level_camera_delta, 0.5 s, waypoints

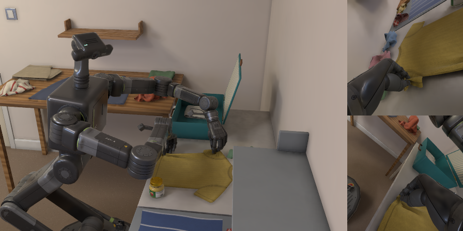R -46 925 1511, 0 100 1, 15 -1 99, 0, tips 15 41 125, 22 52 126, 3 48 126, -13 47 122, -27 49 109. L 188 921 1517, 0 100 0, -35 0 94, 0, tips 16 -40 125, 22 -54 126, 3 -48 126, -12 -47 122, -27 -49 109. Base. Camera 951, 0 44 90, 100 0 0

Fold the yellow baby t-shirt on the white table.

R499491498500500500500t506541476i497474488m502488493r500500500l500500500 L499486494500502500501t505458475i497525487m502512492r500500500l500500500 B500500500
